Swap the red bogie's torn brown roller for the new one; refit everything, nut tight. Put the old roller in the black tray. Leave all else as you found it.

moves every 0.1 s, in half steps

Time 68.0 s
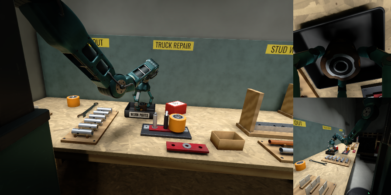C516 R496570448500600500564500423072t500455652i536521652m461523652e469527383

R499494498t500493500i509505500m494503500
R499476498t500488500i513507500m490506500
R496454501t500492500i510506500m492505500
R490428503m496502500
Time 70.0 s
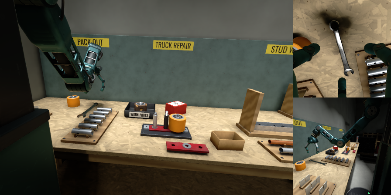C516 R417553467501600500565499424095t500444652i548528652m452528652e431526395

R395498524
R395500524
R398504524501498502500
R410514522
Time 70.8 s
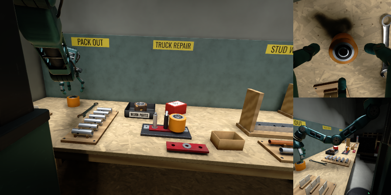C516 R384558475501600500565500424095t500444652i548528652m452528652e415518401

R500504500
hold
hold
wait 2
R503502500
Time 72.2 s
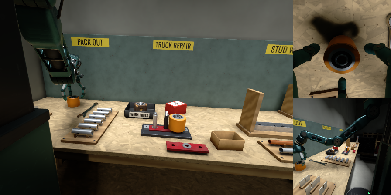C516 R385568474500600499565500424095t500444652i548528652m452528652e416520399

R500530500
R500516500
hold
hold
hold
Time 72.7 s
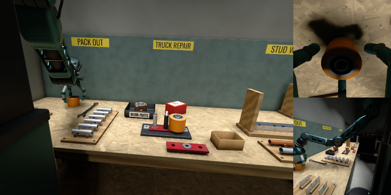C516 R385571474500600500565500424095t500444652i548528652m452528652e416521398

Rt500506500i495497500m505497500
hold
Rt500505500
Rt500505500i496497500m504497500
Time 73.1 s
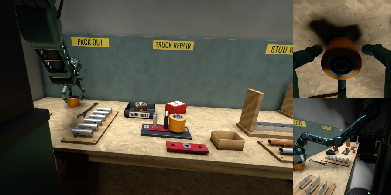C516 R385571474500600500565500424084t500450652i544525652m456525652e416521398

Rt500505500i496497500m504497500
Rt500505500i496498500m504498500
Rt500504500i496498500m504498500
Rt500500501i496498500m504498500
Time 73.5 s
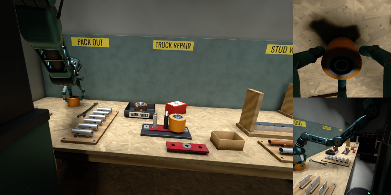C516 R385571474500600500565500424073t500455652i539522652m461522652e416521398

Rt500499500i496498500m504498500
Ri496498500m504498500
Rt500507499i492495499m508496499
Rt500522495i475485491m525485491
Rt500535488i460477479m540477479
Rt500538485i456475474m544475474
Ri457475475m543475475
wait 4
R499498498
hold
hold
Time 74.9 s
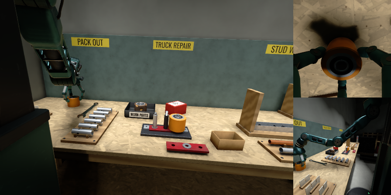C516 R385571474500600500564500424066t500457652i535520652m464521652e416521398

R499492498
R497480500e498480501
R498462501e498462501
R500442503e500452503
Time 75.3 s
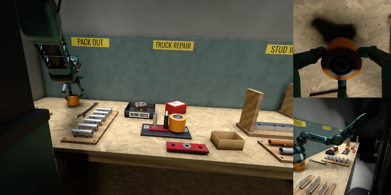C516 R385568474500600499565500424066t500457652i535520652m464521652e416518398

R502432499e500454503
R502436499e500454503
R502444499e498454501
R500452500e500454500
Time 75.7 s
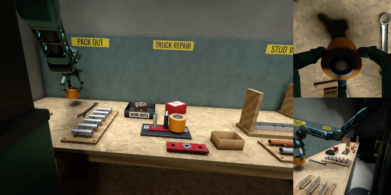C516 R385555474500600499565500424066t500457652i535520652m464521652e416508398

R500454500i457476476m544476475e500456500
R502464499i457477476m544476475e500460500
Ri457477476m544476475
Ri457477475m544476475
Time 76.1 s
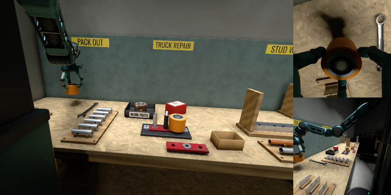C516 R385551474500600500565500424066t500457652i535520652m464521652e416500398

Ri457477475m544476475
Ri457477476m544476475
Ri457477476m544476475
R500488497i457477476m544476475
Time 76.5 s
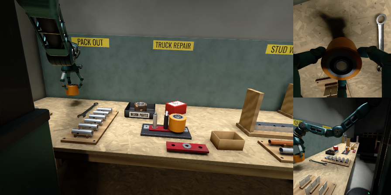C516 R385551474500600499565500424066t500457652i535520652m464521652e416501398

R500476497i456477475m544476475
R500464500502500499500i456477475m544476475
R500450500i456477476m544476475
R500446497i456477476m544476475
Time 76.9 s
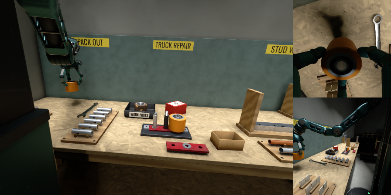C516 R385545474500600500564500424066t500457652i535520652m464521652e416500398

R500452497i456477476m544476475
R500464497i456477475m544476475
R502478499i456477475m544476475
Ri456477475m544476475
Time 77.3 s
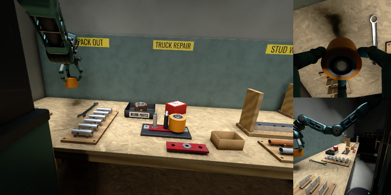C516 R385539474500600500565500424066t500457652i535520652m464521652e415499399

Ri456478476m544476475
Ri456478476m544476475
Ri456478475m544476475
Ri456478475m544476475 B499500495
Ri456478475m544476475 B498500488
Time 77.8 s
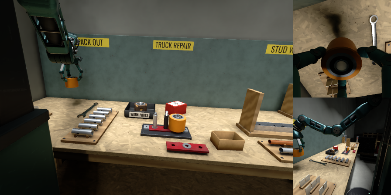C516 R386539474500600500564500423066t500457652i535520652m464521652e416499400

Ri456478476m544476475 B497500479
Ri456478476m544477475 B497500471
R503492497i456478475m544477475 B496500463
Ri456478475m544477475 B494500456
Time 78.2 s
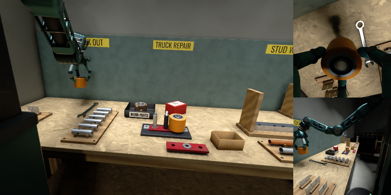C516 R401539477500600500557500418066t500457652i535520652m464521652e422499399

Ri456478475m544477475 B493500450
R503492497i456478475m544477475 B492500443
Ri456478475m544477475 B492500437
Ri456478475m544477475 B491501431
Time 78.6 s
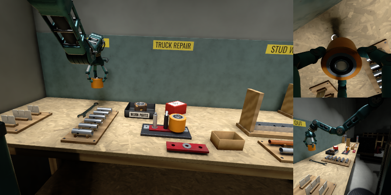C516 R429539477500600500542500409066t500457652i535520652m464521652e436499397

Ri456478475m544477475 B491501427
Ri456478475m544477475 B490501424
R500492497i456478475m544477475 B489501421
Ri456479475m544477475 B489501417
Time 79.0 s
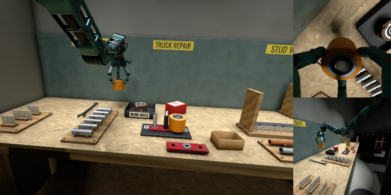C516 R465539469500600500520500402066t500457652i535520652m464521652e453499391

Ri456479475m544477475 B489501416
R500492497i456479475m544477475 B489501414
Ri456479475m544477475 B489501415
Ri456479475m544477475 B489501415
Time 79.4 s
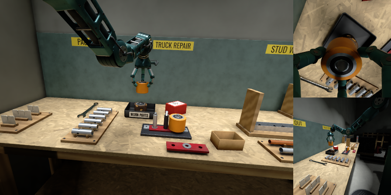C516 R501539452500600500495500400066t500457652i535520652m464521652e470499379

Ri456479475m544477475 B489501417
Ri456479475m544477475 B489501418
Ri455479475m544477475 B490501422
Ri455479475m544477475 B490501426
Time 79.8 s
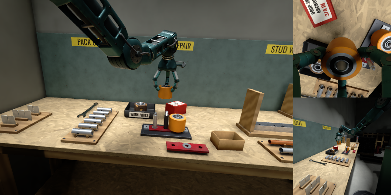C516 R531539428500600500471500404066t500457652i535520652m464521652e483499364

Ri455479475m545477475 B491501431
Ri455479476m545477475 B491501436
R497492500i455479476m545477475 B492501441
Ri455479476m545477475 B493501448
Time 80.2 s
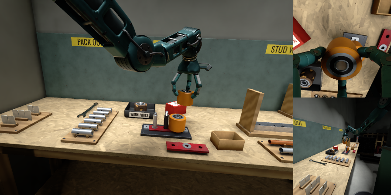C516 R547539407500600500456500410066t500457652i535520652m464521652e491499350

R497492500i455479476m545477475 B495501455
Ri455479476m545477475 B495501462
R497494503i455479476m545477475 B496501469
Ri455479476m545477475 B497500477
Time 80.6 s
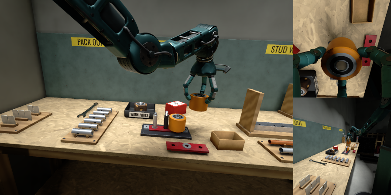C516 R557539390500600500445500417066t500457652i535520652m464521652e494499341

Rt500536486i455479476m545477475 B498500485
R498492501i455479476m545477475 B499500493
Ri455479476m545477475
Ri455479476m545477475
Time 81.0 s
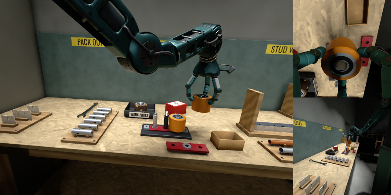C516 R559539388500600500443500418066t500457652i535520652m464521652e495499339

Ri455479476m545477475
Ri455479476m545477475
Ri455479476m545477475
Ri455479476m545477475
Ri455480476m545477475
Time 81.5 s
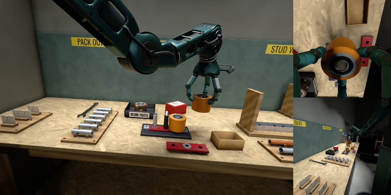C516 R559539388500600500443500418066t500457652i535520652m464521652e495499339

Ri455480476m545477475
Ri455480476m545477475
Ri455480476m545477475
R492492499i455480476m545477475
R474492503500496500500i455480476m545477475
R452494508500494500500i455480476m545477475
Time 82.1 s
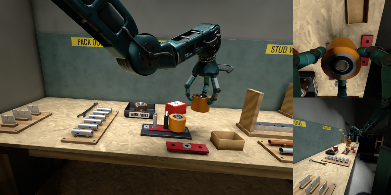C516 R557539388500600500444500417066t500457652i535520652m465520652e493500339

R431494513500490500500i455480476m545477475
R413494517500488500500i455480476m545477475
R403494518500486500500i455480476m545477475
R400494517500486500500i455480476m545477474
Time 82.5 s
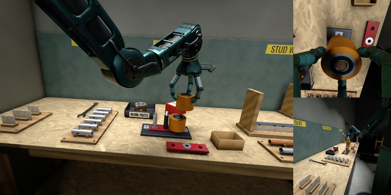C516 R540539392500600500451500413066t500457652i535520652m464521652e483508339

R399494519500486500500i455480476m545477474
R403496518501488502500i455480475m545477474
R410502517501488502500i455480475m545477474
R426508514500490500500i455480476m545477474
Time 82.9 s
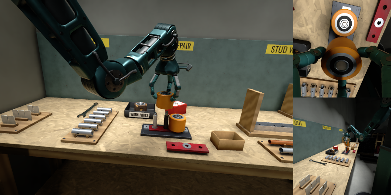C516 R520540396500600500459500409066t500457652i535520652m465520652e472515338

R451516509500492500500i455480476m546477474
R475516505i455480476m546477474
R492508499i455480476m546477474
Ri455480476m546477474
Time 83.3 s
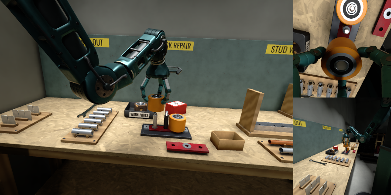C516 R513544397500600500463500407066t500457652i535520652m465520652e468517336

Ri455480476m546477474
Ri455480476m546477474
Ri455480476m546477474
Ri455480476m546477474
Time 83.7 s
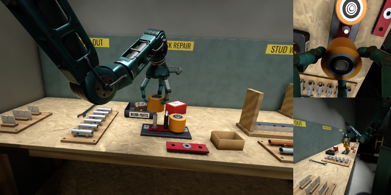C516 R513544397500600500463500407066t500457652i535520652m465520652e468517336

Ri455480476m546477474
Ri455480476m546477474
Ri455480476m546477474
Ri455480476m546477474
Ri455480476m546477474
R499494498i455480476m546477474
R499504498i455480476m546477474
R499518498i455480476m546477474
R499522498i454480476m546477474
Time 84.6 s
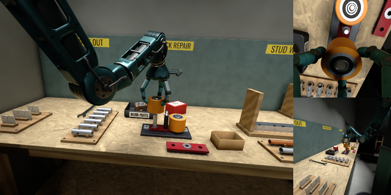C516 R513546397500600500463500407066t500457652i535520652m465520652e467518336

R499518498t500535486i454480475m546477473
R499514498i454480475m546477473
R499514498i454480476m546477474
R499506498i454480476m546477474
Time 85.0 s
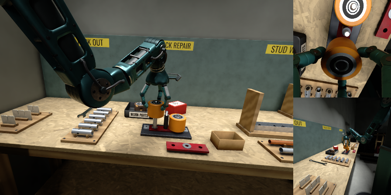C516 R513551397500600500463500407066t500457652i535520652m465520652e466519334

Ri454480476m546477474
R499494498i454481475m546477473
Ri454481475m546477473
R499494498i454481475m546477473
R499504498i454481476m546477474
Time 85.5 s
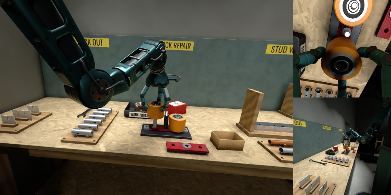C516 R513552397500600500463500407066t500457652i535520652m465520652e466519334

R499518498i454481476m546477474
R499532498i454481475m546477473
R499540498i454481475m546477473
R499536498i454481475m546477473
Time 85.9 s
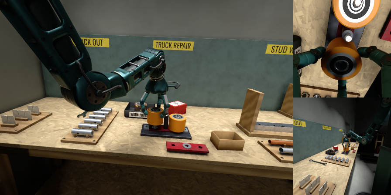C516 R513560397500600500463500407066t500457652i535520652m465520652e464520333

R499528498i454481475m546477473
R499518498i454481475m546477473
R499512498i454481475m546477473
R499504498i454481475m546477473
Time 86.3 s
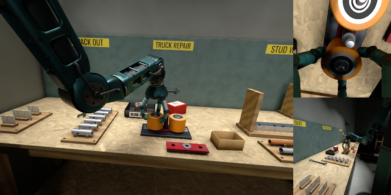C516 R513565397500600500463500407066t500457652i535520652m465520652e463521332

R499498498i454481475m547477473
Ri454481475m547477473
Ri454481475m547477473
R499498498t500530489i460482480m541479479
Rt500513497i482493495m519491495
Rt500499500i500500501m500500501
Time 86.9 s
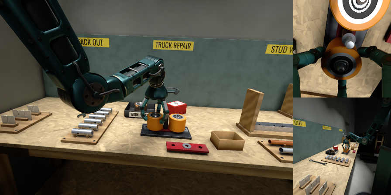C516 R513566397500600500463500407067t500456652i535520652m464521652e463521331

Rt500499500i501500500m499500500
Rt500499500i501501500m499501500
Rt500499500m499501500
R499498498t500497500i503502500m496502500
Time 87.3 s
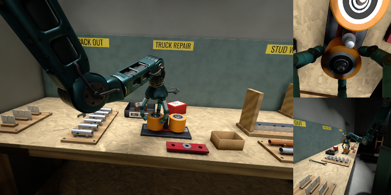C516 R513565397500600500463500407072t500453652i538522652m462522652e463521331

R499484498t500490500i510506500m491505500
R499464498t500489500i511506500m490506500
R505442493500498500500t500494500i507504500m493504500
R513428481500496500500t500499500
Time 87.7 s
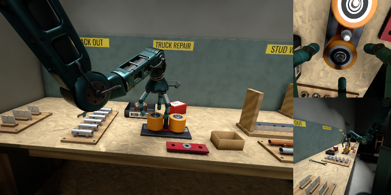C516 R513556396501600500464501407094t500443652i548527653m453527653e464520332

R531440456500492500500
R548466429498486501500
R557488412498482501500
R558496411498482501500
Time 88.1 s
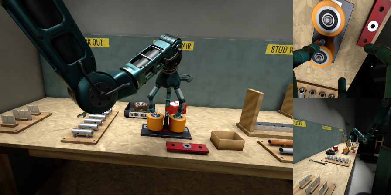C516 R523550381500600500474500404094t500444652i548528653m452528653e470520328

R558500411500482500500
R560502412500482500500
R557514415498482501500
R553530420498484501500
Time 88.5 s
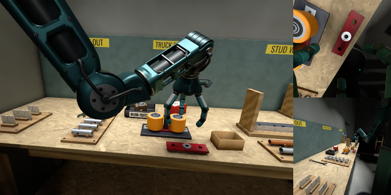C516 R535552362500600500487500401094t500444652i548528653m452528653e476519321

R538554443500490500500
R520574471499494498500
R505570491
R502550499
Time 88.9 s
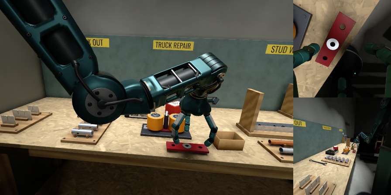C516 R539565356500600500491500400094t500444652i548528653m452528653e477519317

R498528501
hold
hold
hold
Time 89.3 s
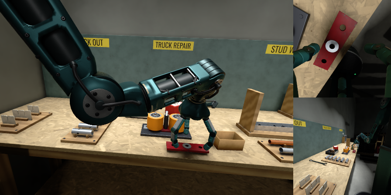C516 R539568356500600500490500400094t500444652i548528653m452528653e476520317

hold
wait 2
R503500500
hold
hold
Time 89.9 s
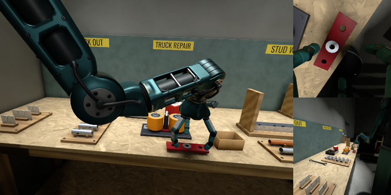C516 R540568356500600500490500400094t500444652i548528653m452528653e476520317

hold
Rt500493500i486492500m514492500
Ri486492502m514492502
Ri486492502m514492502
Ri487492501m513492501
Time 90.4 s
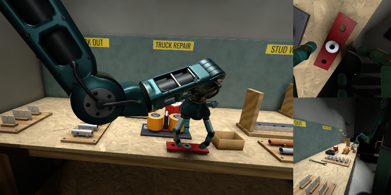C516 R540568356500600500490500400081t500438652i537521654m463521654e476520317

Ri485491499m515491499
Ri486492498m515492498
hold
Ri495497499
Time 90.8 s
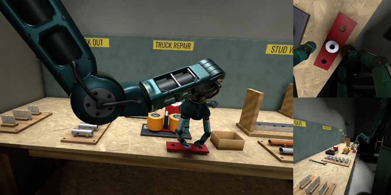C516 R539568356500600500490500400055t500437652i519511653m481511653e476520317

hold
hold
R501520502
R501538502
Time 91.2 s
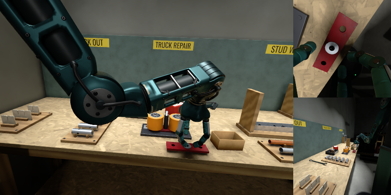C516 R540570357500600500490500400052t500437652i517510653m483510653e476520317

R501544502
R501538502
R500530500
R500522500
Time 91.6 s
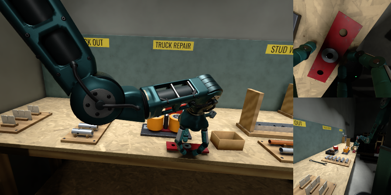C516 R540578357500600500490500400052t500437652i517510653m483510653e476520317

R500514500
R500504500
hold
hold
Rt500507501i497498500m503498500
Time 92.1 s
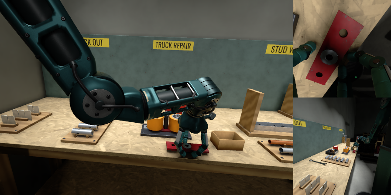C516 R540579357500600500490500400052t500437652i517510653m483510653e476520317

Rt500509501i495497500m505497500
Rt500508500
Rt500505500i495497500m505497500
Rt500499500i495497500m505497500
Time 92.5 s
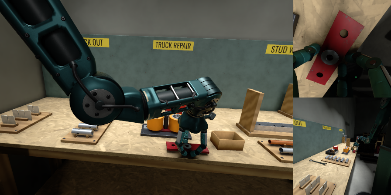C516 R540579357500600500490500400038t500446653i512507653m488507653e476520317

Rt500498500i495497500m505497500
Ri495497500m505497500
Ri495497499m506497499
Rt500508499i491495494m510495494
